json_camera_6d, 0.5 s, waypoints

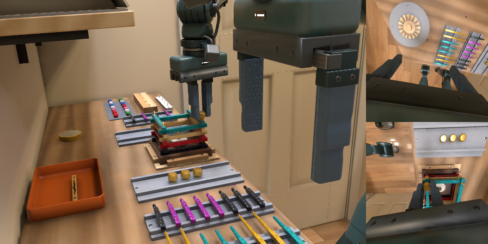R 38 -22 760, 6 95 32, -88 20 -43, 17. L 89 14 319, 5 95 32, -28 -29 91, 110. Base. Camera 322, -6 -95 -32
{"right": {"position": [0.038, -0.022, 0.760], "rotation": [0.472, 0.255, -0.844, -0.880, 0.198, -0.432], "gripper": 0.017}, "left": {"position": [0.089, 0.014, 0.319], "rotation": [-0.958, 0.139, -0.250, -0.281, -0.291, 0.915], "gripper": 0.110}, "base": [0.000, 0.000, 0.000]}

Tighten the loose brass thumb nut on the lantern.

{"right": {"position": [0.037, -0.022, 0.760], "rotation": [-0.665, 0.271, -0.696, -0.745, -0.172, 0.645], "gripper": 0.009}, "left": {"position": [0.089, 0.014, 0.319], "rotation": [-0.958, 0.139, -0.250, -0.281, -0.291, 0.915], "gripper": 0.110}, "base": [0.000, 0.000, 0.000]}
